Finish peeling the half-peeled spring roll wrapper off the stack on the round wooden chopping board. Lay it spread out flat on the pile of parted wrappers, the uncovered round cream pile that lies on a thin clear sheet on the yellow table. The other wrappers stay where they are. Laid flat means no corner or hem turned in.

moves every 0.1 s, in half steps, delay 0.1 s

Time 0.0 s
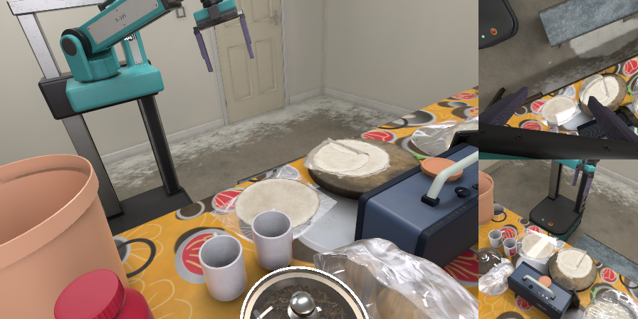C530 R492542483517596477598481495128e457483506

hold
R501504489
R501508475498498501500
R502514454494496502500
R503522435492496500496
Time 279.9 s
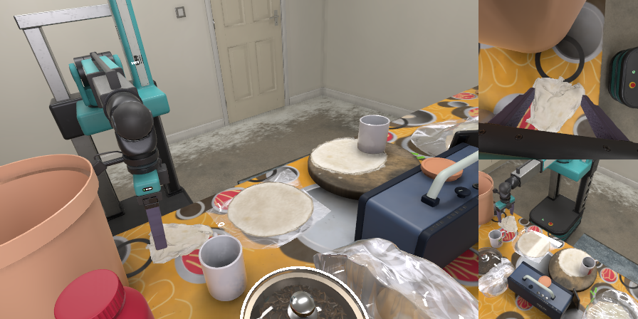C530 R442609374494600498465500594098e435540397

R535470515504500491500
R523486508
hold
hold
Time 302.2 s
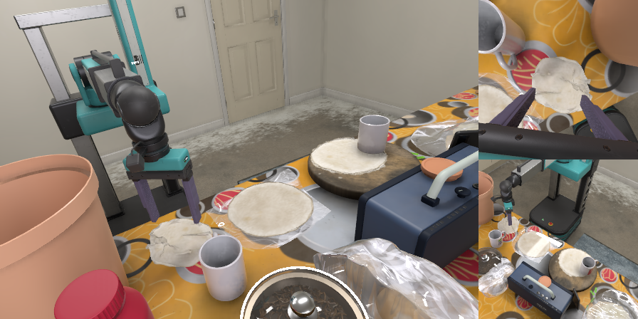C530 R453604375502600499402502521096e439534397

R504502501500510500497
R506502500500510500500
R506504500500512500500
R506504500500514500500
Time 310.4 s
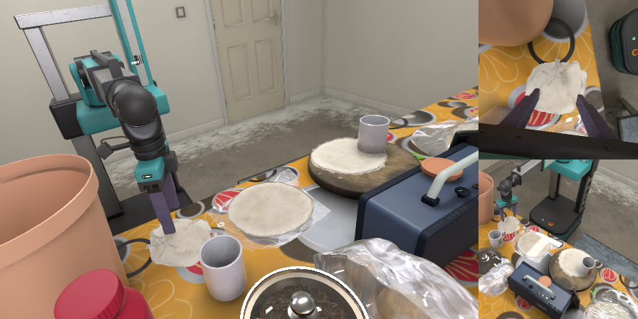C530 R451604376500600500492500600078e438534397

R498502499499496502500
R498502499498494501500
R498502499498492501500
R498502499500490500500
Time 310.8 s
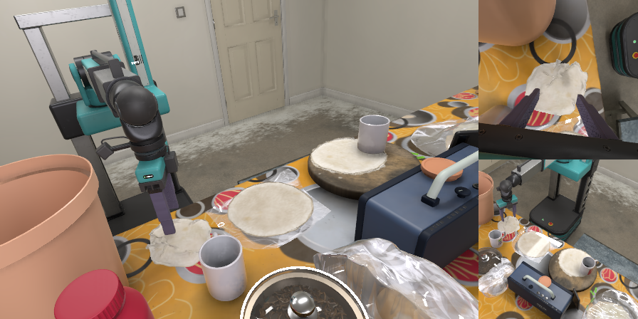C530 R450604375499600499489500599078e438535397

R498502499498490501500
R495502497499490502500
R496502499499488502500
R498502499499486502500
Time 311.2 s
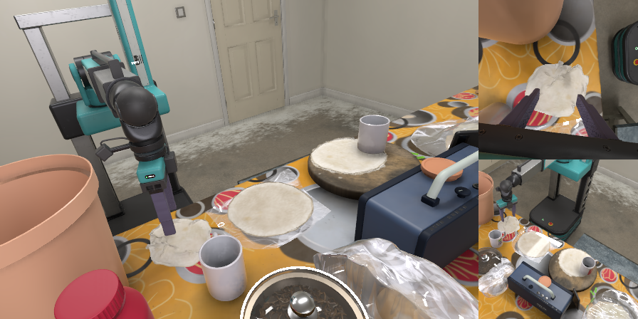C530 R449604375498600499481501598078e438535398

R497502497498484501500
R497502497496482501500
R495502497497480503500
R496502499497480503500
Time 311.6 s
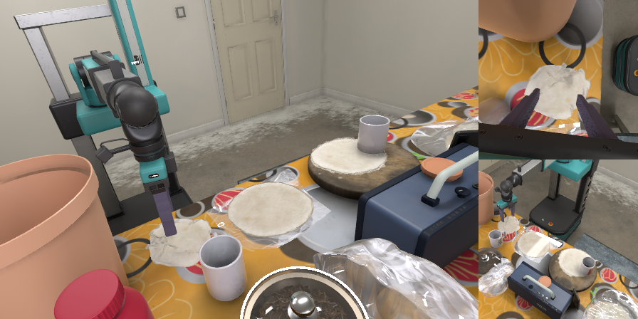C530 R449605375498600497471502596078e438535398

R497502497497478503500
R496502495497476503500
R495502495497474503500
R495504497497472503500
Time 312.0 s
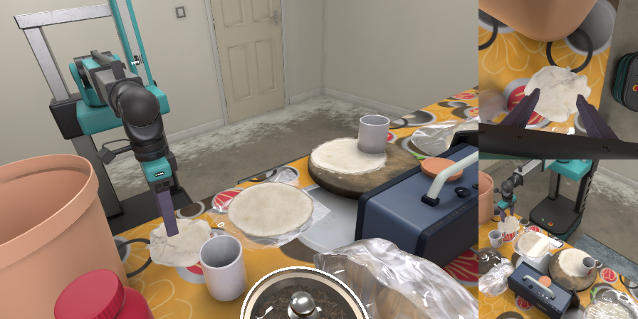C530 R448605374496600494454504589078e438536400

R495504497495470504500
R496504495495468504500
R495502495495466504500
R495502495495464504500
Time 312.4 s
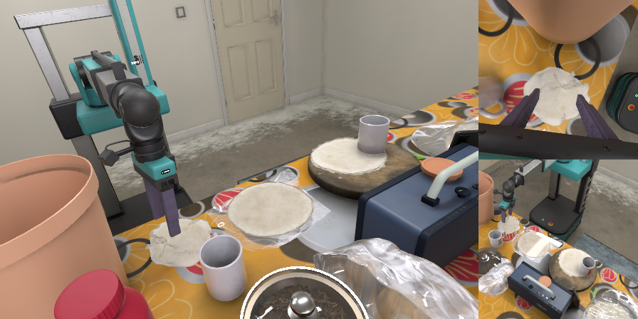C530 R447606373496599489435505576078e437537402

R495502495495464504500
R496504495493464506500
R496504495493462506500
R497504497495462504500
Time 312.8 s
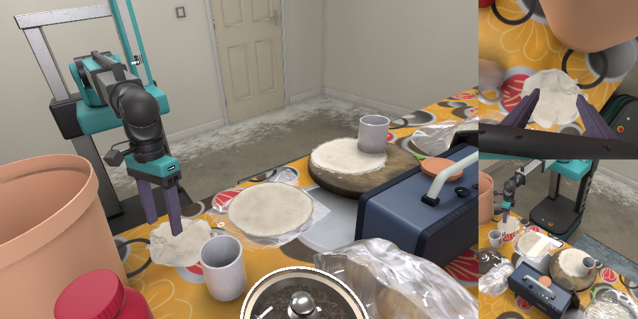C530 R446607372496599484417506556078e436538404

R495502497495464504500
R495502495495466504500
R496504495495466504500
R497504497495468504500
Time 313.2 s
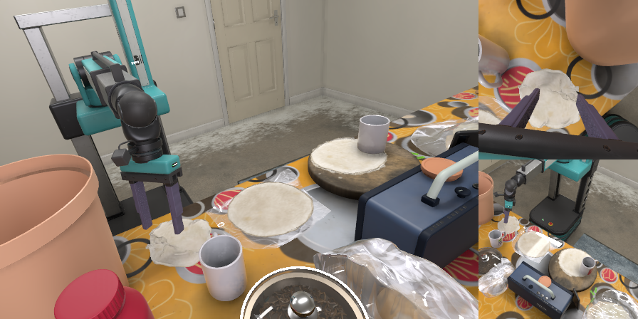C530 R445607371498598480405505532078e434539407

R495504497495472504500
R497502497497474503500
R497504497497476503500
R497504497497478503500
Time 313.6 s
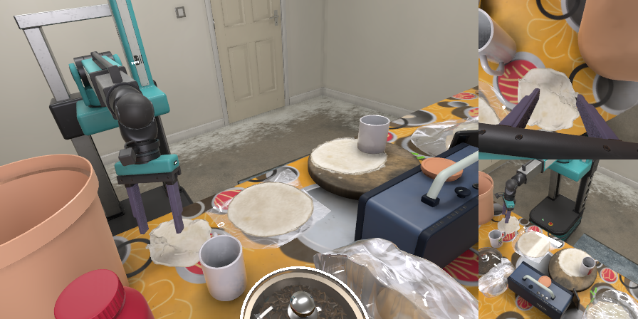C530 R444608371500597476401503512078e432540409

R497504497497480503500
R497502497497482503500
R498502499497484503500
R498502499498484501500
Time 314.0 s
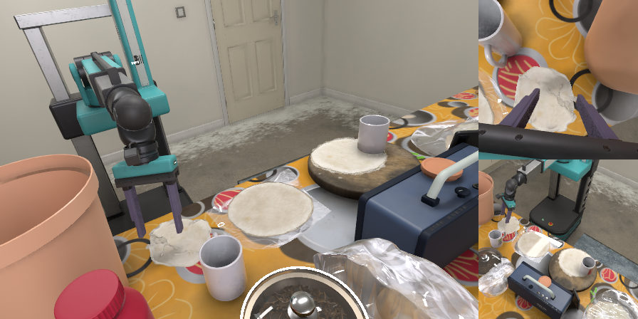C530 R444609370502597474400501497078e430541410

R498502499498486501500
R498502499498488501500
R499502498499490502500
R499504498
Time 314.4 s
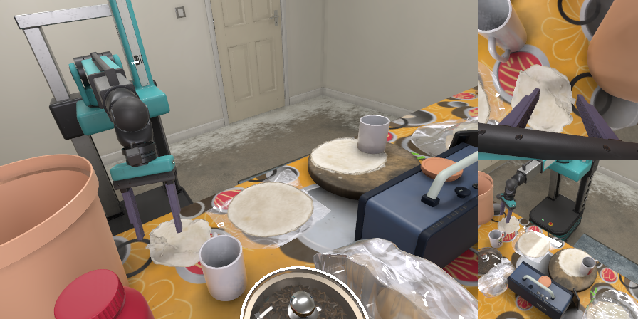C530 R443609370504596473401500487078e428541410

R499504498500498500500
R500502500500498500500
R498504501
R500512500
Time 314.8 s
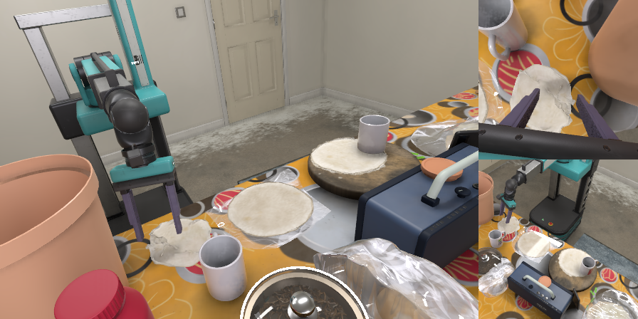C530 R443610369504596473401500485078e428542410

R500522500500500500503
R500528500
R500530500
R500520500
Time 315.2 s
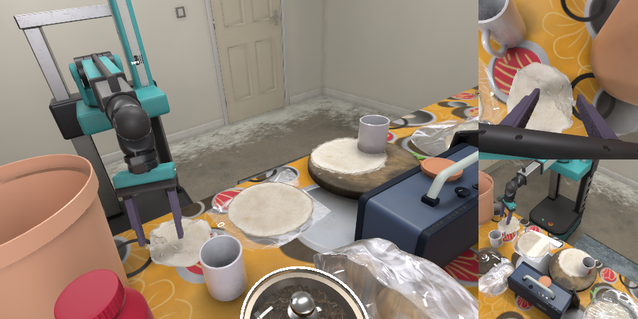C530 R443614370504596473401500485079e428545410

hold
hold
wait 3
R500506500499502498500
R500512500
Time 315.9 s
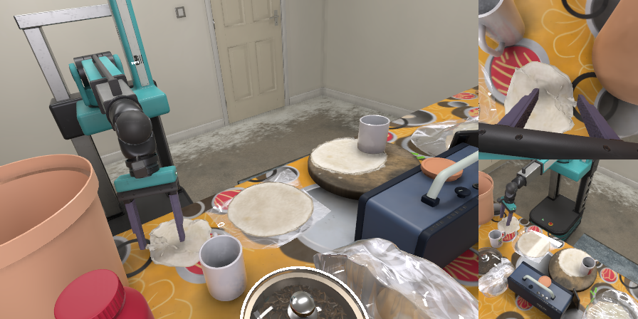C530 R443616370504596473401500485081e428547410

hold
hold
hold
R498502501
R500506500
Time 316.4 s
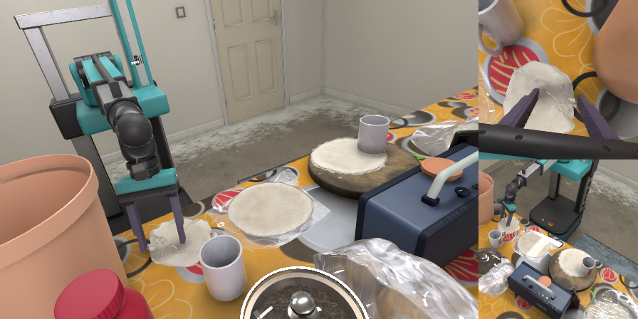C530 R443618369504596473401500486081e428549410

R500512500
R500514500
R500514500
R500518500500502500500
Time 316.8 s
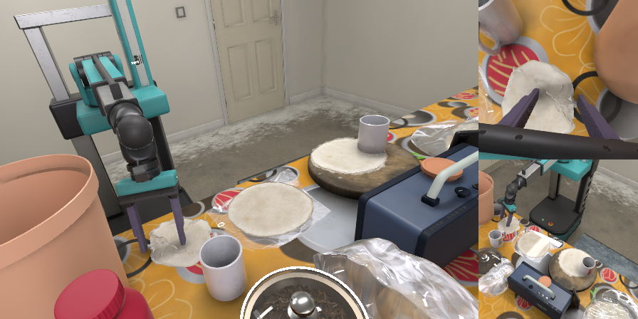C530 R443619370504596473401500486081e428550410

R500522500
hold
R500522500502500499500
hold
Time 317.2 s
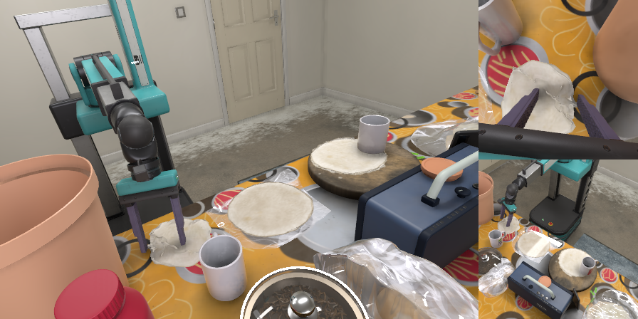C530 R443619370504596472401500486081e428550411

hold
R500524500
hold
R498526501502502501508
R496528501
R494528500502502501514
R492528500
R489528499501502502507
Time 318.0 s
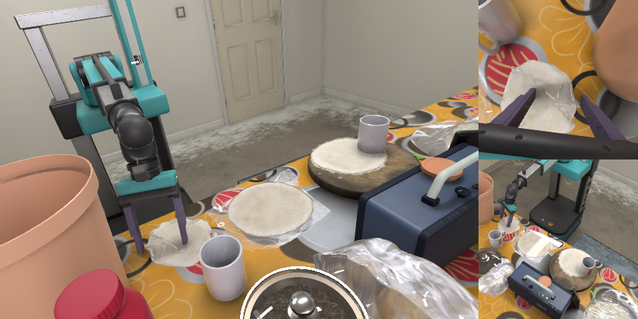C530 R442619370504596472401500487094e428550411

R487528499
R489528499502502501507
R487528499
R487528499503504503506
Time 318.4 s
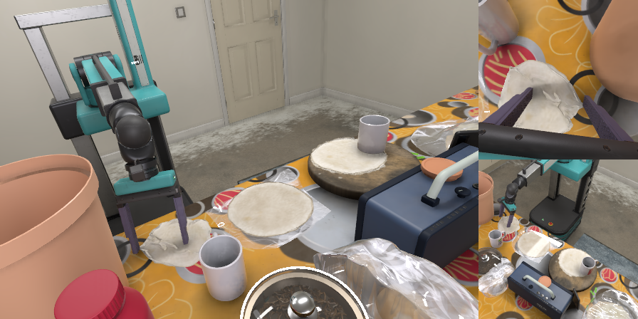C530 R441619370504596471401500487107e427550411

R485528500
R487528499502502501507
R485528500
R487528499
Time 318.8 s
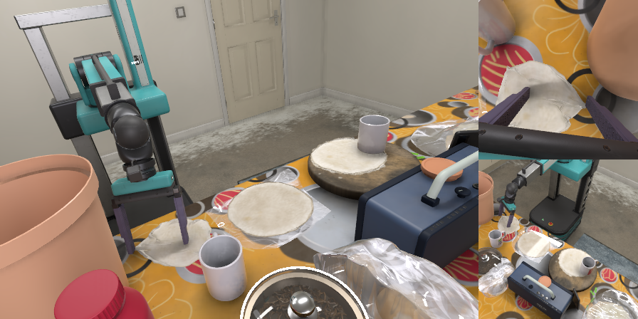C530 R440619370504596471401500489119e425550411

R489528499502502501500
hold
hold
hold
R498506499
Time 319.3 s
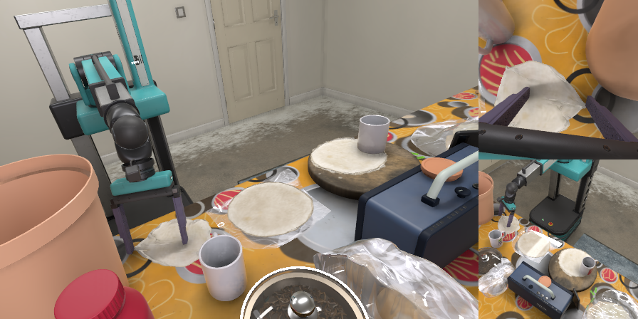C530 R439619370503596471401500489119e425550411

R496504499
R500492500
R503474503
R514462504501500502500
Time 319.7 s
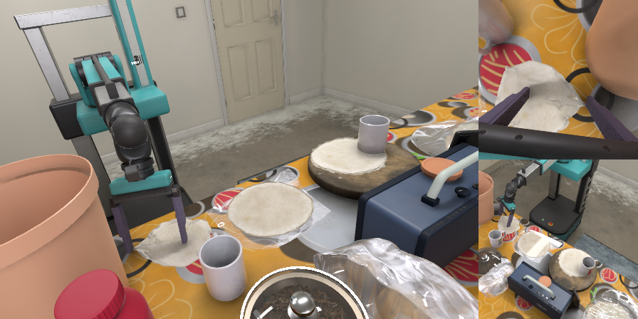C530 R439618370503596472401500489120e425549411

R519460509504500501500
R525462514515500502500
R526468518524500504500
R530470519530500504500
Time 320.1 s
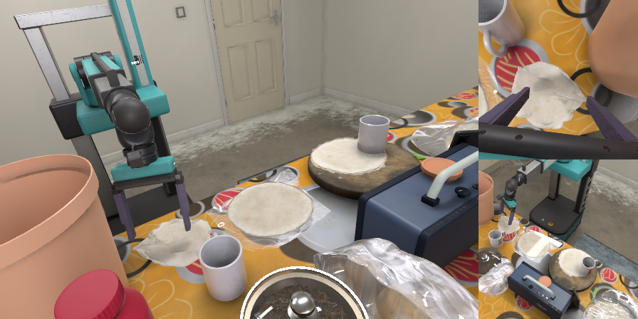C530 R442610372502597477401499489120e429542410

R529472521532500503500
R526476518526500503500
R521482515519500501500
R513490509
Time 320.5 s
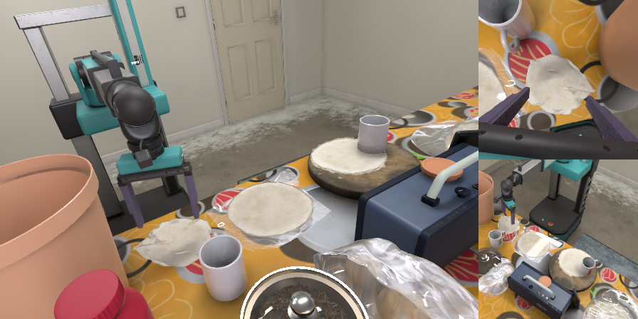C530 R448604376499600497401499489120e436535400

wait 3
R500502500
hold
R500504500
hold
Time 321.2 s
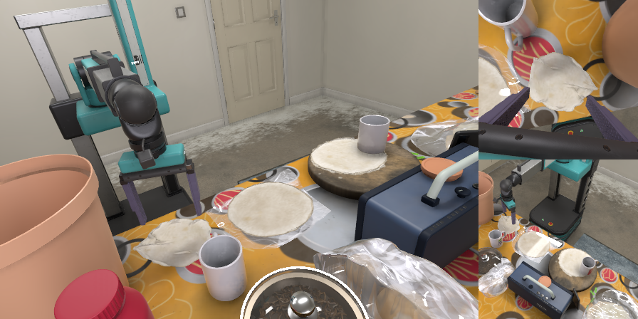C530 R450603377499600501401500489120e438534398

hold
hold
R498502501500504500500
R496504501500508500495
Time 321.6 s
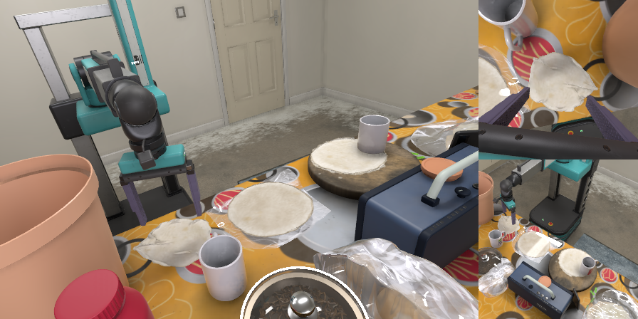C530 R450604377499600501401500489120e438534398

R496506499500512500500
R494506500500514500486
R494508500500518500500
R492508502500524500473
